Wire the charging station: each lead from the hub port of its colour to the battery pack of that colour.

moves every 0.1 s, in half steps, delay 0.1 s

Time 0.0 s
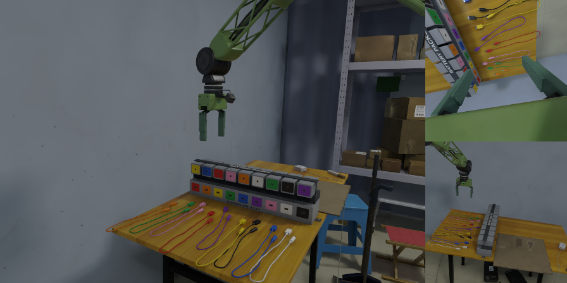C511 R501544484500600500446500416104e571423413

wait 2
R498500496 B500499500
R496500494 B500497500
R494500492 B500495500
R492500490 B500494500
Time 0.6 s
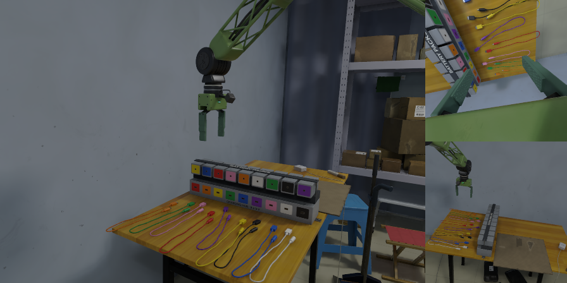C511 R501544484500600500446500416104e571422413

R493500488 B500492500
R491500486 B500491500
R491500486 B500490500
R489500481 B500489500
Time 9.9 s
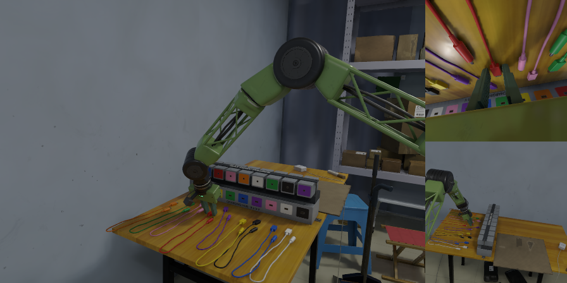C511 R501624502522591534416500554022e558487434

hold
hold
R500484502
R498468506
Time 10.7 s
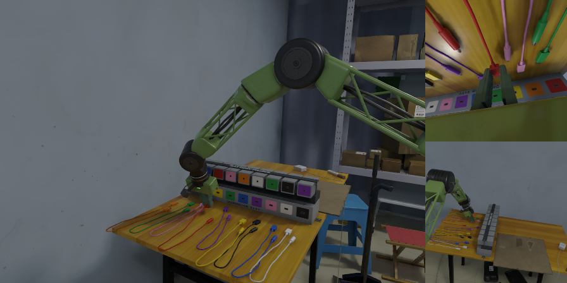C511 R496617511522592534416500554016e559489438

R450496586
R448494586502500500500
R448494586
R452496584
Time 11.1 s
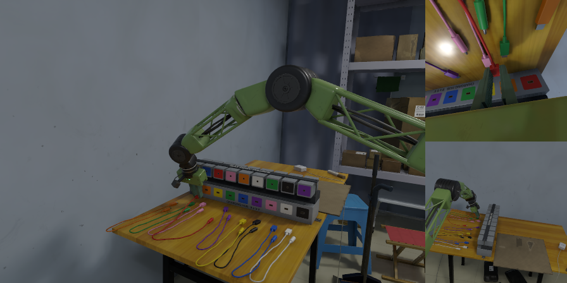C511 R485615529523591534416501554016e555507447

R462498576
R473500563
R486500547
R498502534
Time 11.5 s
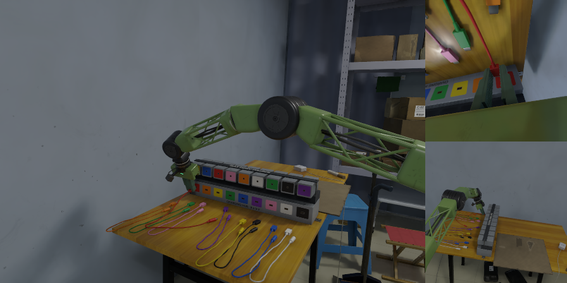C511 R479615544522591534416500554016e553525454

R503502518
hold
hold
hold
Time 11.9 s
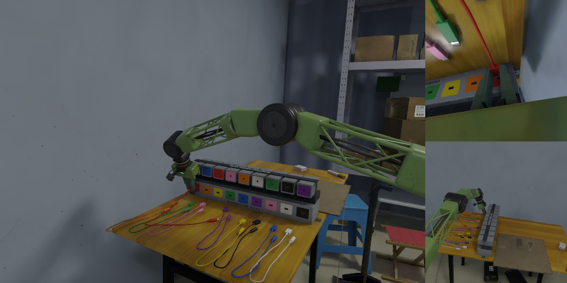C511 R480615546522591534416500554016e553527455

R502500504
R504500508502500498500
R506500510
R506498510
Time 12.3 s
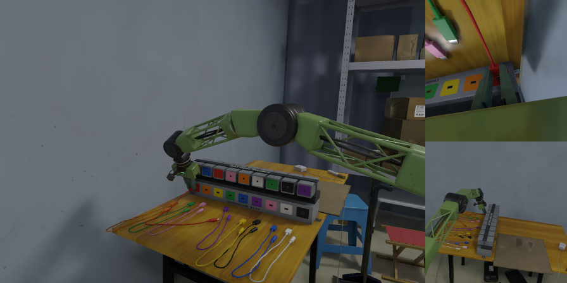C511 R480615547523591535416500554016e553528456

R509498514
R511498519
R511498519
R511500521
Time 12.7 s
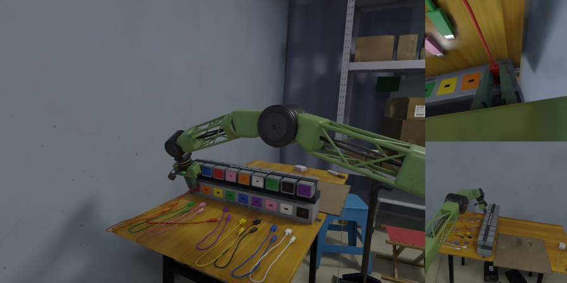C511 R481615549523591534416501554016e554528457

R509500514
hold
hold
R504500506
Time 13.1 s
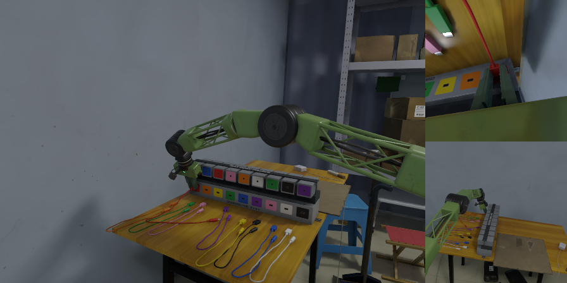C511 R481615549522591534416500554016e554528457

R498500500504500498510
R500500500
R502500502
hold
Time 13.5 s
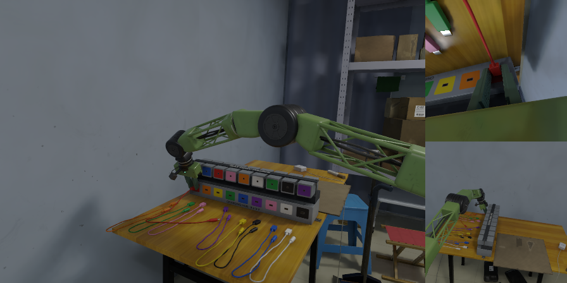C511 R482615550523591535416500554026e554528457

R498498500500500500500
R495482488
R491468476498500500500
R496470464
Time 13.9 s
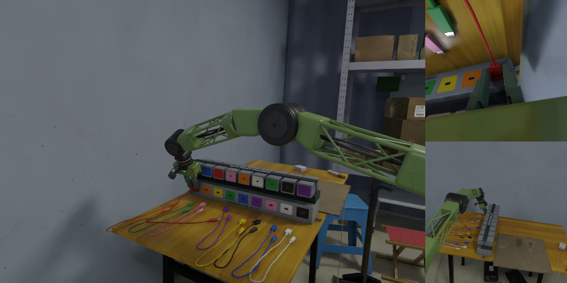C511 R481611547523591535416500554026e554525455

R508486454
R529494443
R549500434
R561504431
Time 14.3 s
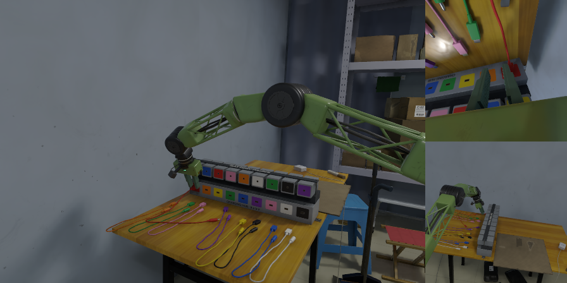C511 R486610535523591535416500554026e556507449

R565504427
R566506425498502500500
R566506425
R567506427
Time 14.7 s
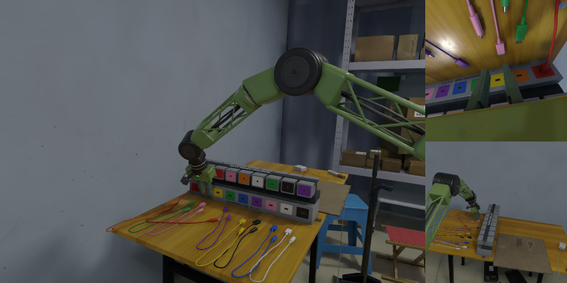C511 R501611518523591534416500555026e562487441

R567504427
R567506427500502500500
R567506427
R565506427
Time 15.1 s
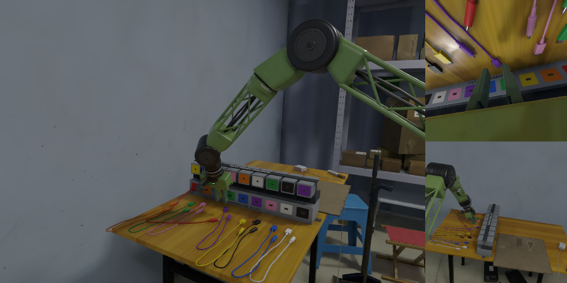C511 R516613502523591535416500555026e568473433

R563506429
R557508439498502500500
R546506450
R530510467
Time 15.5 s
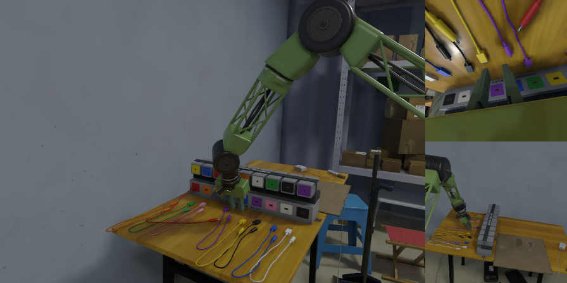C511 R528614488522591534417500555026e572464428

R515512483
R506512494
hold
hold
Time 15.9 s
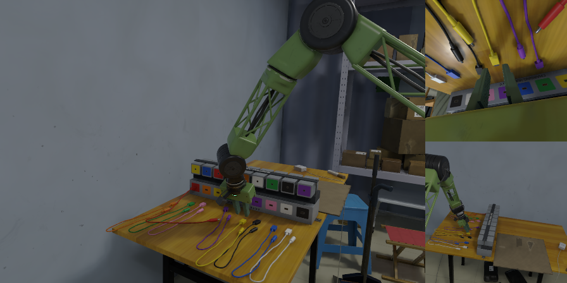C511 R530616486523591534417500556026e571464427

R500516500
R500530502
R500534502
R500526500
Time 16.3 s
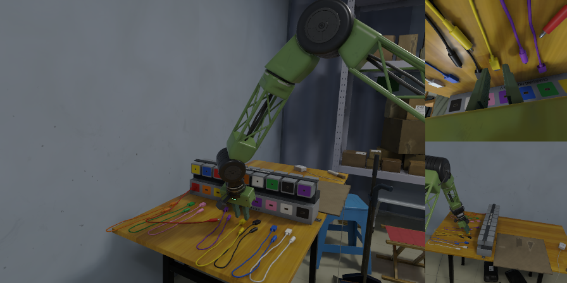C511 R530621486523591534417500556026e569467429

R500518500
R500510500500500500483
hold
R500502500
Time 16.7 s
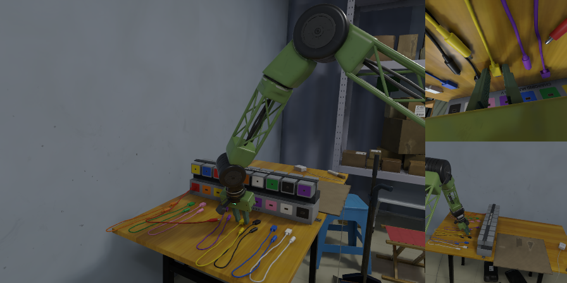C511 R530624486523591534417500556017e568469429

hold
hold
hold
hold
R498484502
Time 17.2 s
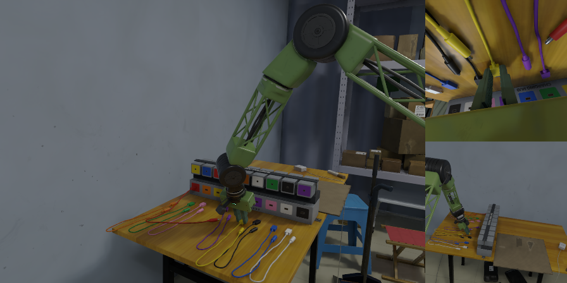C511 R530624486523591534417500556016e568469429

R492466504
R468464509
R441476515
R419488520
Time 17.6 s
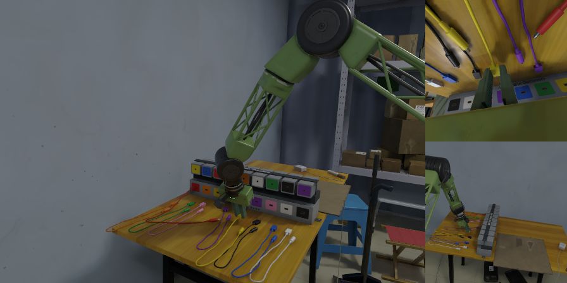C511 R525618488523591534417500556016e568468428

R407492524500498500500
R401496525
R403496528
R409494528
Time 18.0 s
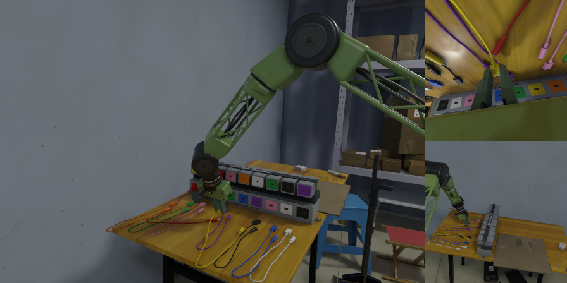C511 R505616493523591534417501555016e560479428

R419496528
R444498533
R474498543
R507498558
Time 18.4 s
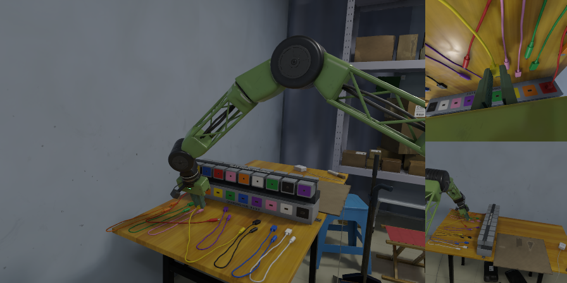C511 R490615500523591534417501555016e555489431

R531498569
R546498580500498500500
R550498580
R545500574
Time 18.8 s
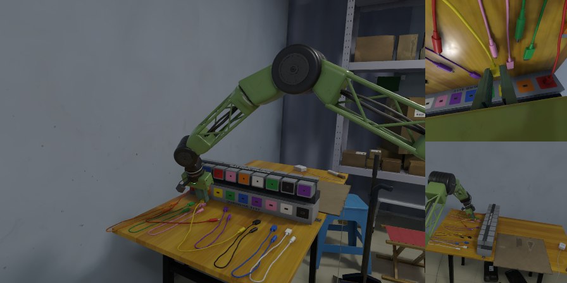C511 R497614516523591534416501554016e561490441

R535502562
R524504545
R515502533
R505502518
